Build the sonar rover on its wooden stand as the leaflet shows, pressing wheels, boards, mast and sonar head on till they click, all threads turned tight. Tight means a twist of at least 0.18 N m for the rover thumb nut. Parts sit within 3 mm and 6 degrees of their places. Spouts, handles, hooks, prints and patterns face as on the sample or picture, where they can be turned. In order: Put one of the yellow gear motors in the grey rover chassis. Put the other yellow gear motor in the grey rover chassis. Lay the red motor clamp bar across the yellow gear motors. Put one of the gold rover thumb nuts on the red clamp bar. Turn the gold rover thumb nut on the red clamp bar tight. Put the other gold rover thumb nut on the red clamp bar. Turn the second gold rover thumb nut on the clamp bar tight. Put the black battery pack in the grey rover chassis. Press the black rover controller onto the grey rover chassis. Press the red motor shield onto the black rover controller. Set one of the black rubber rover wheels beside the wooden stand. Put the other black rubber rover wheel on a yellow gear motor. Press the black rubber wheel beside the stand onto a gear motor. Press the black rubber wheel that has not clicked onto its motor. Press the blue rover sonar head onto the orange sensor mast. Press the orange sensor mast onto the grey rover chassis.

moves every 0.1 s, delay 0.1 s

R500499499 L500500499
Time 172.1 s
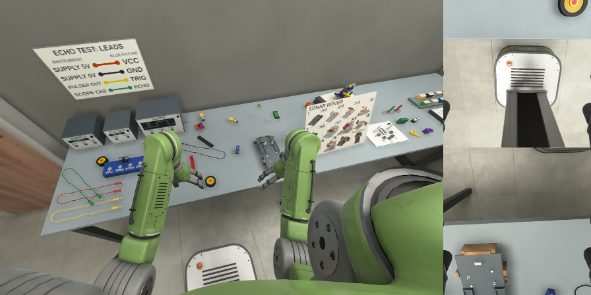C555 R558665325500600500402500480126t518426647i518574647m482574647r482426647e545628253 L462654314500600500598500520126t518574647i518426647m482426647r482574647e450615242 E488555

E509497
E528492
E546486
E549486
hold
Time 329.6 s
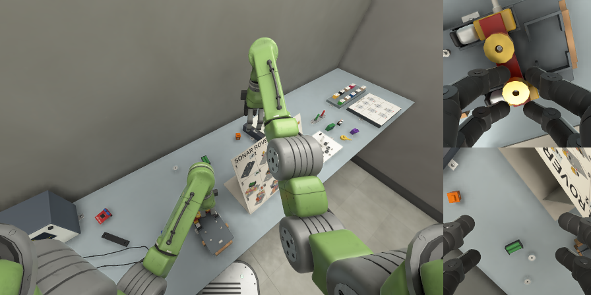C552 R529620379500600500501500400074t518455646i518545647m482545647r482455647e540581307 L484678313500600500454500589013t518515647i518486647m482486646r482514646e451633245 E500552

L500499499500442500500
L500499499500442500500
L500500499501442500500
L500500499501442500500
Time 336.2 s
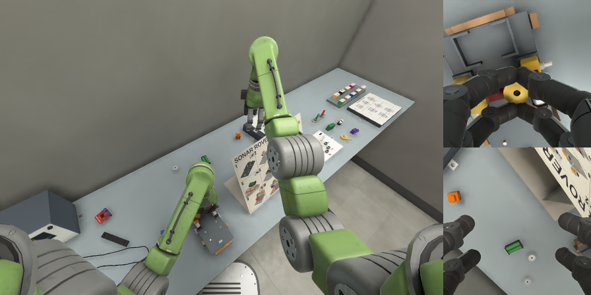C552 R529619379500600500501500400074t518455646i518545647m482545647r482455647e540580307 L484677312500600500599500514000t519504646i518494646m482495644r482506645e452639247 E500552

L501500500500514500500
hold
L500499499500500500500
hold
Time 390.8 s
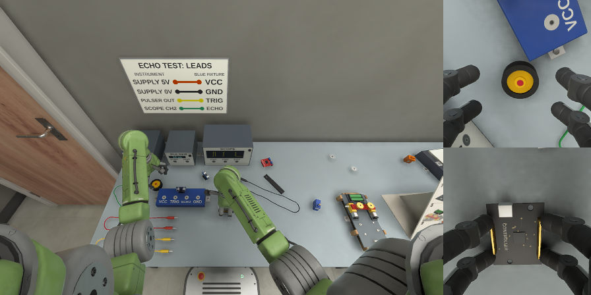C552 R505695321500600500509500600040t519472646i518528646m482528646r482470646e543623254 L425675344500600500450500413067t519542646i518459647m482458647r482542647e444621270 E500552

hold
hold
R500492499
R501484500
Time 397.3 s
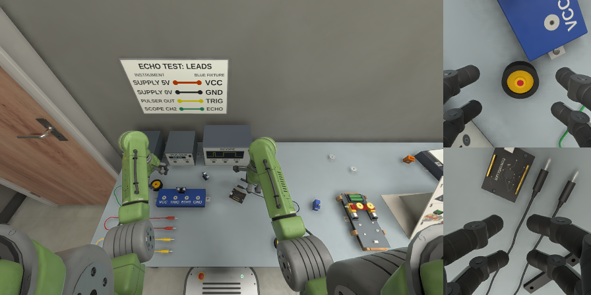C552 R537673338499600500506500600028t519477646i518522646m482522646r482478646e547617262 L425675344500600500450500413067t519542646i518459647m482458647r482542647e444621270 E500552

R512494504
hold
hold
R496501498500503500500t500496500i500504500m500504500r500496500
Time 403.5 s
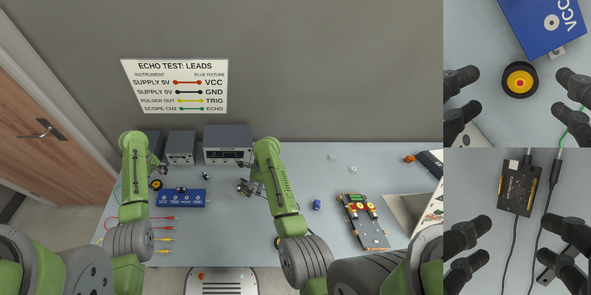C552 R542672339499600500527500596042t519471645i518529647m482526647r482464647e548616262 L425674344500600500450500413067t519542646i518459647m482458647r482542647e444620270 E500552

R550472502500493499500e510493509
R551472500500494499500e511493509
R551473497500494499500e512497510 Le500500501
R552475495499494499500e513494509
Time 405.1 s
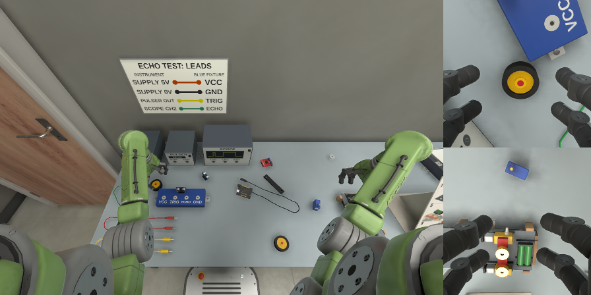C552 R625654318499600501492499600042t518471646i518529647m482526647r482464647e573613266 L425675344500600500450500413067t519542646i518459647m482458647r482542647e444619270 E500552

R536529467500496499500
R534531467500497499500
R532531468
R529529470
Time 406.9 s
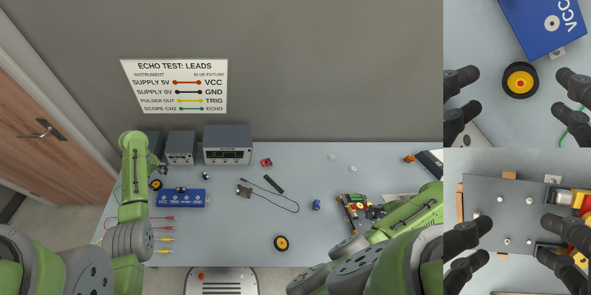C552 R649675296500600500486500599042t518471646i518529647m482526647r482464647e581623261 L425675344500600500450500413067t519542646i518459647m482458647r482542647e444619270 E500552

hold
hold
hold
R493493504500502500500t500493501i500507500m500509500
R485485510500504500500t500488501i500512500m500515500r500495500
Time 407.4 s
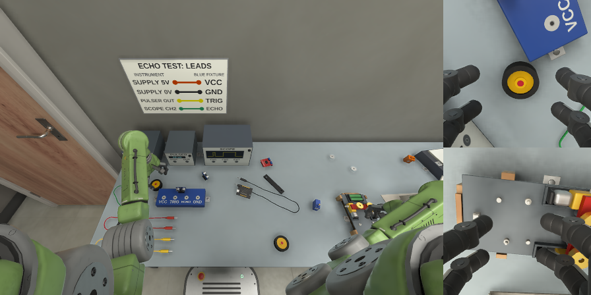C552 R648675296500600500486500599042t518471646i518529647m482526647r482464647e581623261 L425675345500600500450500413067t519542646i518459647m482458647r482542647e444619270 E500552

R475476518500507500500t500484500i500517499m500519499r500489500
R466469523500509500500t500487500i500514500m500515500r500489500
R462466526500512500500r500492500
R460466528500514500500i500504500m500504500
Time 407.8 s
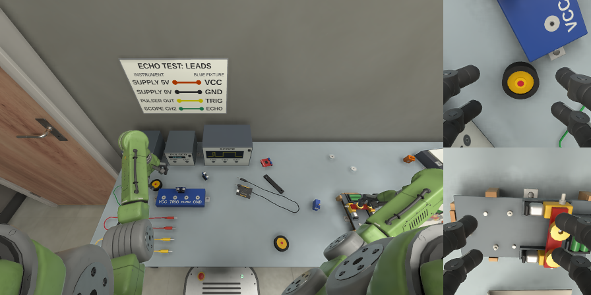C552 R638664304501600500497500600076t518454647i518546647m482546647r482455647e574617262 L425675344500600500450500413067t519542646i518459647m482458647r482542647e443619270 E500552

R459468529500516501500
R457470530500517501500e486482506
R456474530500519501500e487487507 Le500500500
R454477531501521501500e488491509
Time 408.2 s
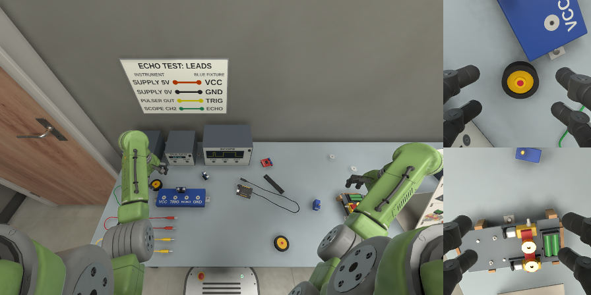C552 R621652317501600500520500598080t518452647i518548647m482548647r482452647e568611264 L425675344500600500450500413067t519542646i518459647m482458647r482542647e444620270 E500552

R452484531501523501500e488493509 Le500501501
R450490531501525501500e488498510
R448499529500526501500e487501510
R448505528500526501500e487503509
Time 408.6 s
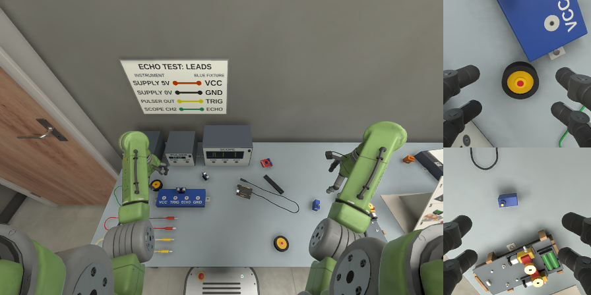C552 R601647329501600500551499586080t518452647i518548647m482548647r482452647e562610267 L425675344500600500450500413067t519542646i518459647m482458647r482542647e444620270 E500552

R448512525500527501500e486504506
R448517522501527501500e486505503
R448521518501527501500e486506500
R448524514501526501500e486508499
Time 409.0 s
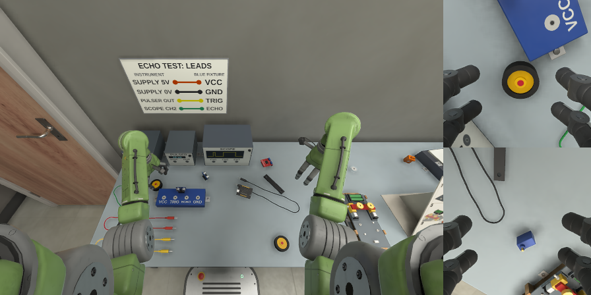C552 R580652340501600500579499561080t518452647i518548647m482548647r482452647e556611269 L425675344500600500450500413067t519542646i518459647m482458647r482542647e444620270 E500552

R449527508501526501500e486509497
R449528504501525501500e486509495
R449529499501524501500e487510492 Le500499501
R450530494501523500500e488510490
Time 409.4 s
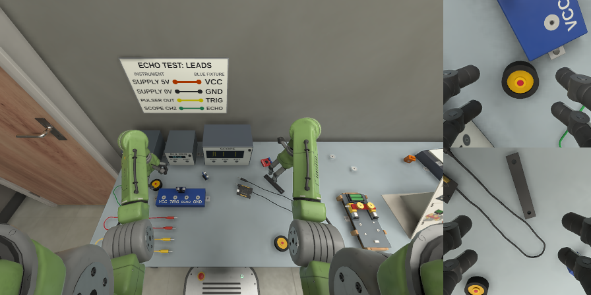C552 R561661343501600500595500533080t518452647i518548647m482548647r482452647e552613268 L425674344500600500450500413067t519542646i518459647m482458647r482542647e444620270 E500552

R451530490500521500500e489510488
R451530487500520501500
R454529486501517501500
R458527485501514501500
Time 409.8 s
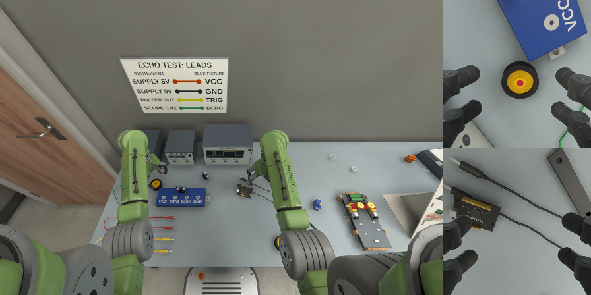C552 R538674339501600500600499499080t518452647i518548647m482548647r482452647e547617262 L425674344500600500450500413067t519542646i518459647m482458647r482542647e444619270 E500552

R467522487500510501500
R477515491500506501500
R489507495
hold
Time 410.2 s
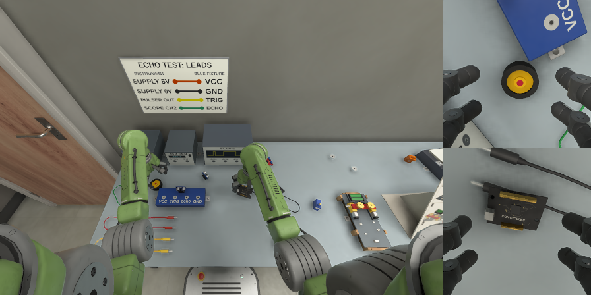C552 R526683335501600500599499486080t518452647i518548647m482548647r482452647e545619260 L425674344500600500450500413067t519542646i518459647m482458647r482542647e444619270 E500552

R500499499
hold
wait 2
R501500499500501500500
R502500499
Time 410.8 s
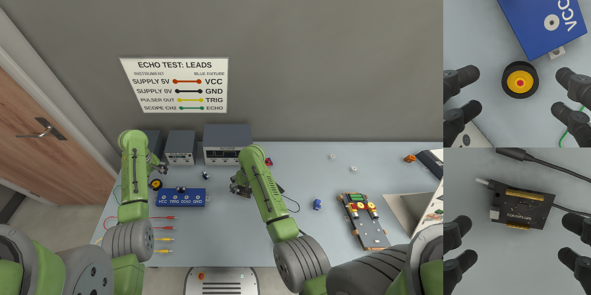C552 R526683335500600500599500486080t518452647i518548647m482548647r482452647e545619260 L425674344500600500450500413067t519542646i518459647m482458647r482542647e444619270 E500552

hold
hold
hold
R500501499500502500500
R500503499500505500500
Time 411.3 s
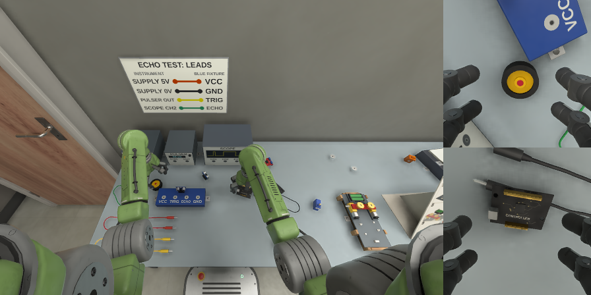C552 R526683335500600500599500485080t518452647i518548647m482548647r482452647e545619260 L425674344500600500450500413067t519542646i518459647m482458647r482542647e444619270 E500552

R501506500500510500500
R501509500501512500500
R501513500501511500500
R501517499500508500500
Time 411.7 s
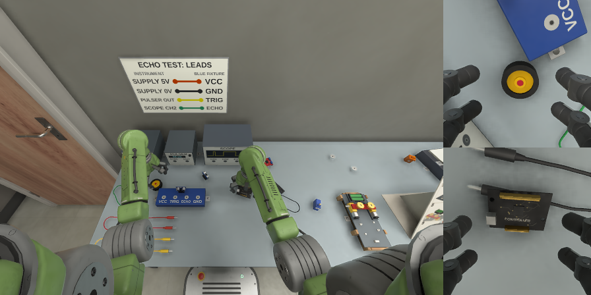C552 R526686335500600500596500472080t518452647i518548647m482548647r482452647e545620260 L425674344500600500450500413067t519542646i518459647m482458647r482542647e444619270 E500552

R501517499500504500500
R500515499
R500512499
R500509499
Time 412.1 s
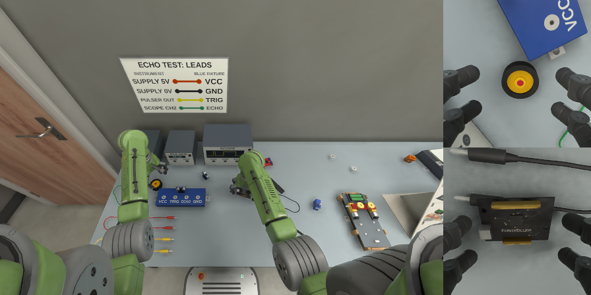C552 R526693335501600500594499467080t518452647i518548647m482548647r482452647e545622261 L425674344500600500450500413067t519542646i518459647m482458647r482542647e444619270 E500552

hold
R500502499
R501502499500500501500
hold
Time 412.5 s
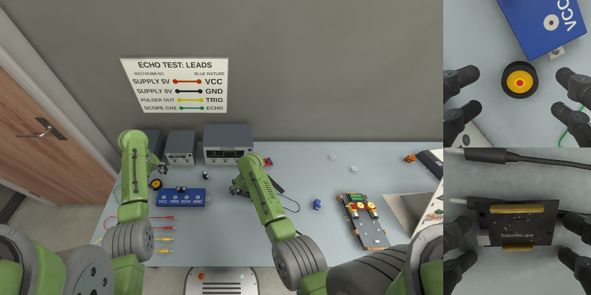C552 R526695335501600500594499467080t518452647i518549646m482548647r482452647e545622261 L425674345500600500450500413067t519542646i518459647m482458647r482542647e444619270 E500552

Rt500505500i500494500
Ri500494500
R500501499i500494500
Ri500494500
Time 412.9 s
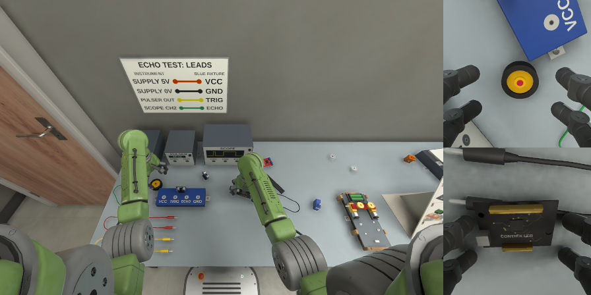C552 R526695335501600500594499467075t518456647i518548646m482548647r482452647e545622261 L425674345500600500450500413067t519542646i518459647m482458647r482542647e444619270 E500552

hold
hold
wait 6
R500495499
R500489499
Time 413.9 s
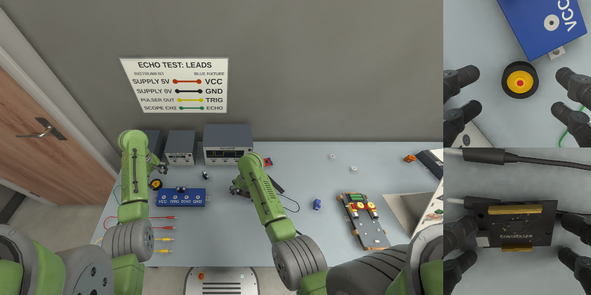C552 R526695335501600500594499467073t518457647i518546646m482548647r482452647e545622261 L425674345500600500450500413067t519542646i518459647m482458647r482542647e444619270 E500552

R500487499i500495500
R500489499i500496500
Ri500496501
Ri500496501
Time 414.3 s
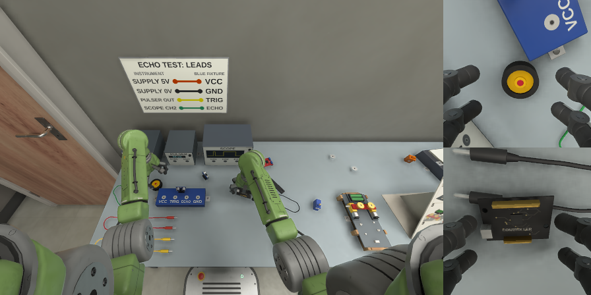C552 R526690335500600500594500467067t518457647i518540646m482548647r482452647e545620260 L425674344500600500450500413067t519542646i518459647m482458647r482542647e444619270 E500552

Ri500496501
Ri500495500
Rt500496500i500510500m500499500r500501500
hold
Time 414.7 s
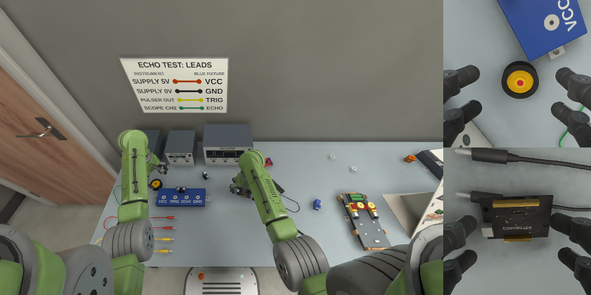C552 R526690335500600500594500467063t518457647i518536647m482548647r482452647e545620261 L425674344500600500450500413067t519542646i518459647m482458647r482542647e444619270 E500552

hold
hold
hold
R500502498
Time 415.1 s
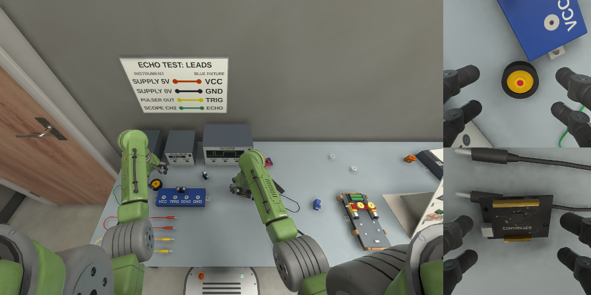C552 R526690335500600500594500467077t518453647i518547647m482547647r482453647e545620261 L425674344500600500450500413067t519542646i518459647m482458647r482542647e444619270 E500552

R500506497500501500500
R500508497
R500508498
R500506499
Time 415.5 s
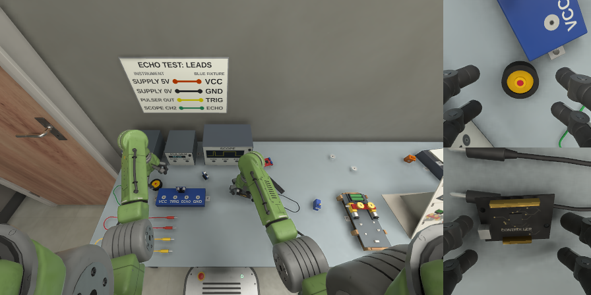C552 R526693335500600500594500466078t518453647i518547647m482547647r482453647e545621260 L425674344500600500450500413067t519542646i518459647m482458647r482542647e444619270 E500552

R500506499
hold
R501501499
hold
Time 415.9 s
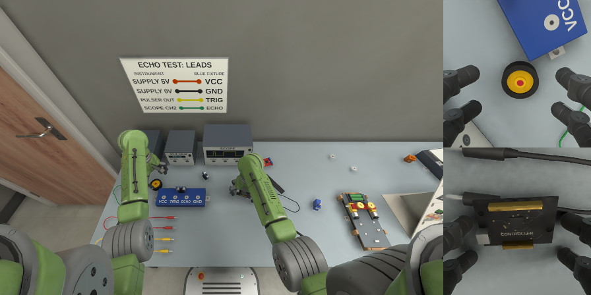C552 R526695335500600500594500466078t518453647i518547647m482547647r482453647e545622260 L425674344500600500450500413067t519542646i518459647m482458647r482542647e444619270 E500552

hold
Rt500506500i500493500m500501500
hold
Ri500493500
Ri500493500
Ri500493500
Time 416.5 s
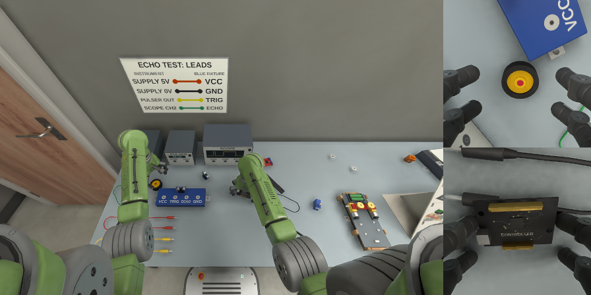C552 R526695335500600500594500466067t518458647i518541647m482548647r482453647e545622260 L425674344500600500450500413067t519542646i518459647m482458647r482542647e444619270 E500552

Rt501502499
Rt501504499
Rt501505499
Rt500506499
Rt499506499
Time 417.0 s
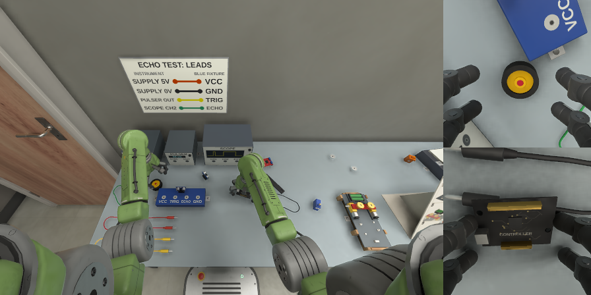C552 R526695335500600500594500466065t519458646i518540647m482548647r482453647e545622260 L425674344500600500450500413067t519542646i518459647m482458647r482542647e444619270 E500552

Rt499507500
hold
R500499499e500494501 Le500494500
R500494499e500493501
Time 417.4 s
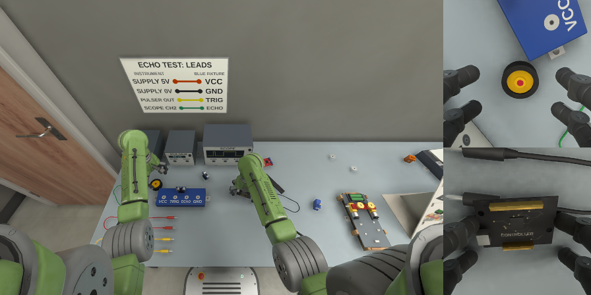C552 R526695335500600500594500466065t518460646i518541647m482548647r482453647e545621260 L425674344500600500450500413067t519542646i518459647m482458647r482542647e444619270 E500552

R500488500
R501488499t500495500
R501488500t500491500
R500493499t501488500i500496500
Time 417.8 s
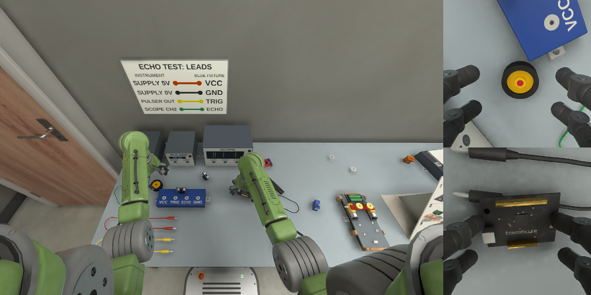C552 R526693334500600500594500466060t518461646i518537647m482548647r482453647e545621260 L425676344500600500450500413067t519542646i518459647m482458647r482542647e444620270 E500552

Rt500497500
Rt500503500
hold
Rt500498500i500513500m500499500
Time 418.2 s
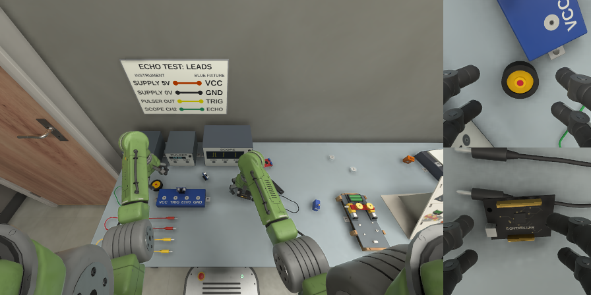C552 R526691335500600500594500466061t518456646i518534647m482548647r482453647e545621260 L425676344500600500450500413067t519542646i518459647m482458647r482542647e444620270 E500552

Rt500496500
hold
hold
hold
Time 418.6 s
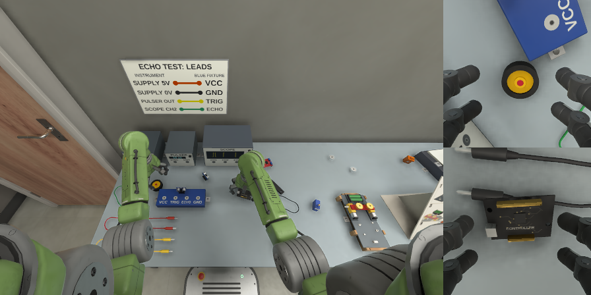C552 R526691335500600500594500466077t518453646i518546647m482547647r482453647e545621260 L425676344500600500450500413067t519542646i518459647m482458647r482542647e444620270 E500552

hold
R501500499
R502504498500498500500
R503507498500497500500
R503509498
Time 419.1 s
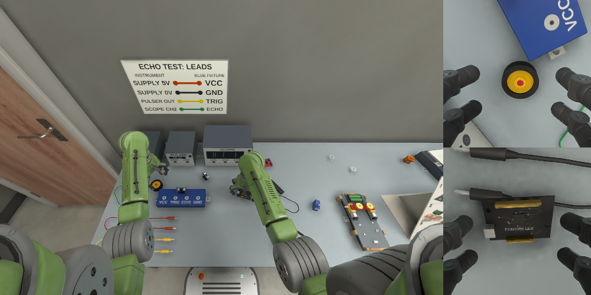C552 R527693334500600500595500468077t518453646i518547647m482547647r482453647e545621260 L425676344500600500450500413067t519542646i518459647m482458647r482542647e444620270 E500552

R501509499501499500500
R501509499
R500507499
R500504499
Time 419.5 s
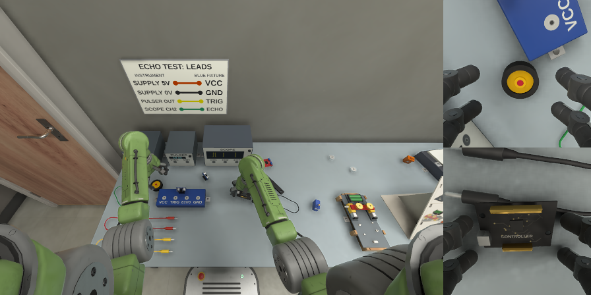C552 R527696334500600500595500469077t518453646i518547647m482547647r482453647e545622260 L425676344500600500450500413067t519542646i518459647m482458647r482542647e444620270 E500552

hold
hold
R501500498
R501498497
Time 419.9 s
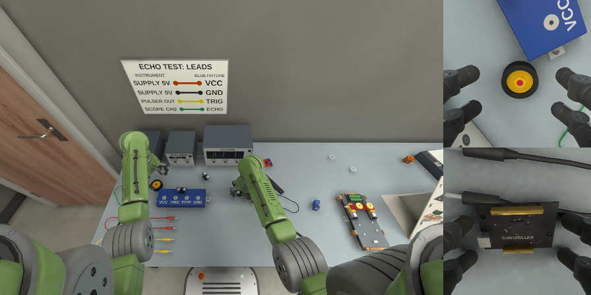C552 R527696335501600501595499469078t518453646i518547647m482547647r482453647e545623260 L425676345500600500450500413067t519542646i518459647m482458647r482542647e444620270 E500552

R500499497
R500500497
R500502498
R500502498
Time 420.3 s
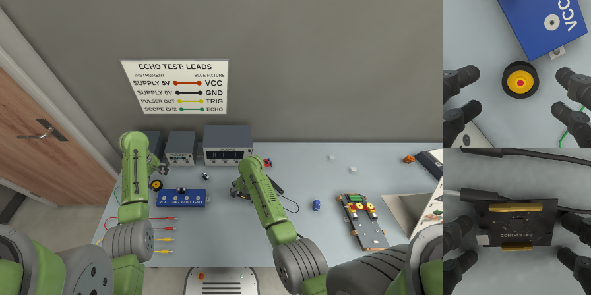C552 R527697334500600500595500469078t518453646i518547647m482547647r482453647e545623259 L425676344500600500450500413067t519542646i518459647m482458647r482542647e444620270 E500552

R500502499
hold
hold
R501501501
R501500503
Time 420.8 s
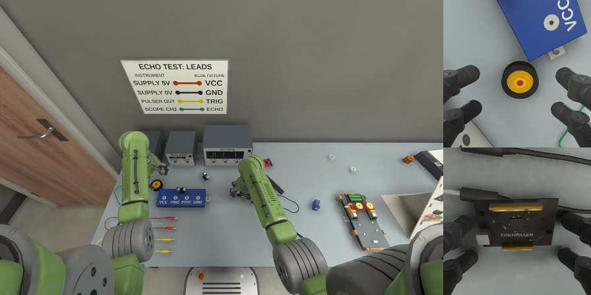C552 R527697334500600500595500469078t518453646i518547647m482547647r482453646e545623260 L425676345500600500450500413067t519542646i518459647m482458647r482542647e444620270 E500552

R502500504
R502500504
hold
hold
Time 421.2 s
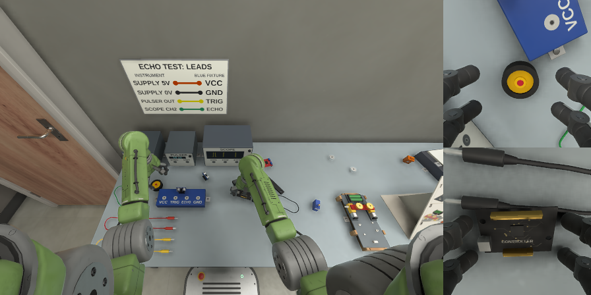C552 R527697336500600500595500469078t518453646i518547647m482547647r482453647e545622261 L425676344500600500450500413067t519542646i518459647m482458647r482542647e444620270 E500552

hold
Rt500506500i500494500
hold
Ri500493500
Ri500492499
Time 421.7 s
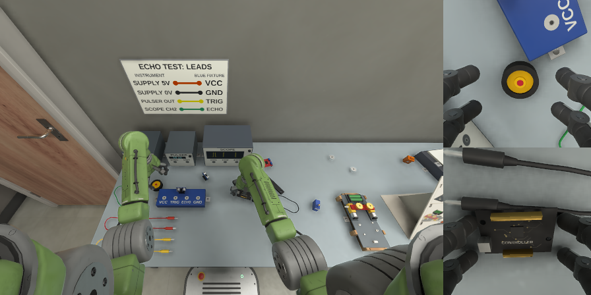C552 R527697336500600500595500469068t518459646i518543647m482547647r482453647e545622261 L425676344500600500450500413067t519542646i518459647m482458647r482542647e444620270 E500552

Ri500491499
Ri500492499
Rt500503500
Rt500505500i500496500
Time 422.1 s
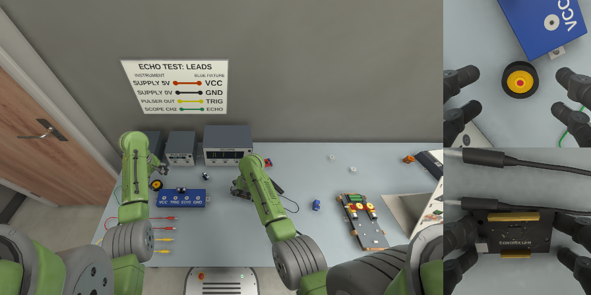C552 R527697336500600500595500469066t518457647i518539646m482547647r482453647e545622261 L425676344500600500450500413067t519542646i518459647m482458647r482542647e444620270 E500552

hold
hold
R501497499
R501494499
R500491500t500501500i500502500
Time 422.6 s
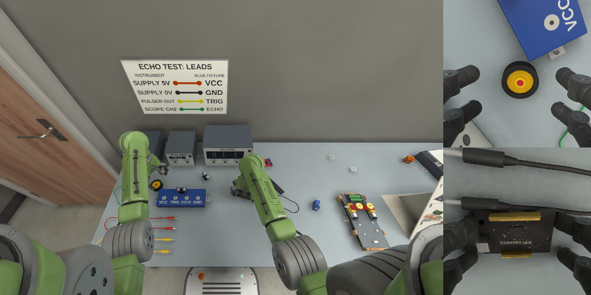C552 R527696335500600500595500469065t518458647i518540647m482547647r482453647e545622261 L425676344500600500450500413067t519542646i518459647m482458647r482542647e444620270 E500552

R500490500t500502500i500503500
R500490500t500503499i500503500
R500492499
Ri500499500
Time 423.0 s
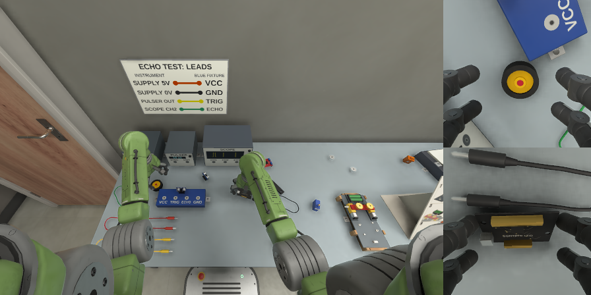C552 R527692336500600500595500469067t518460646i518543647m482547647r482453647e545621261 L425676344500600500450500413067t519542646i518459647m482458647r482542647e444620270 E500552

Rt500501500i500496500
Rt500500501i500494500
R501499499t500499501i500492500
Rt500499501
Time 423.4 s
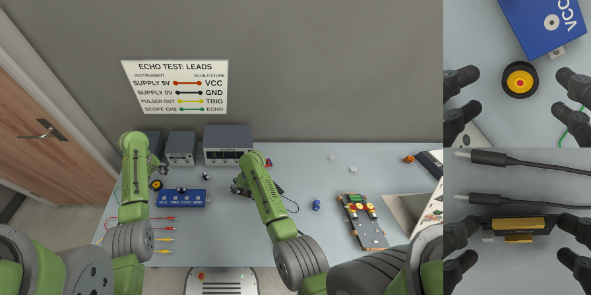C552 R527692336500600500595500469067t518459647i518542647m482547647r482453647e545621261 L425676344500600500450500413067t519542646i518459647m482458647r482542647e444620270 E500552

R501501499
R500502499t500502500i500496499
R500502499t500504500i500499499
Rt499506499i500501499
